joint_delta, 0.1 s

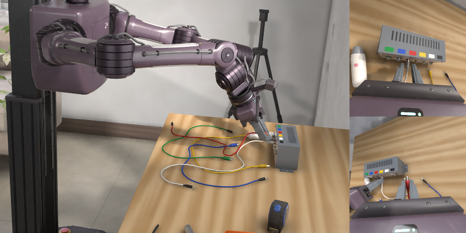R joints 98 42 -97 82 -56 -1 -49, 678 -174 130, 48 26 -84, 6 -96 -26, 9. L joints 79 11 -77 61 -61 -28 -46, 695 -14 60, 51 -18 -84, 6 -97 25, 20. Torso joints 642. Base. Camera 679 -1648 683, -16 93 -34, 98 19 5

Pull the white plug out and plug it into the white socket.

R501501500500499500499491 L494486491470524507480500 B500500500
